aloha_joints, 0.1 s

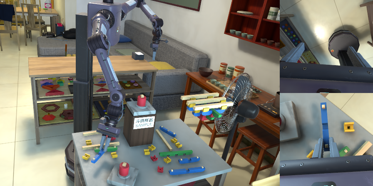R joints 45 76 -106 63 -36 -16 12, 237 -716 62, -13 -48 -87, -97 25 0, 14. L joints -46 120 25 118 -59 7 138, 398 331 290, 0 0 -100, 0 -100 0, 110. Torso joints 901. Base. Camera 472 -1723 854, -7 91 -41, 99 12 10
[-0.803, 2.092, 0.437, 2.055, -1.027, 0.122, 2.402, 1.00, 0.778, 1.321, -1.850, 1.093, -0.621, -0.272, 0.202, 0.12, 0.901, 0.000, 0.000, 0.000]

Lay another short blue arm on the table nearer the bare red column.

[-0.803, 2.093, 0.437, 2.055, -1.027, 0.122, 2.402, 1.00, 0.732, 1.239, -1.854, 0.980, -0.596, -0.232, 0.216, 0.00, 0.901, 0.000, 0.000, 0.000]
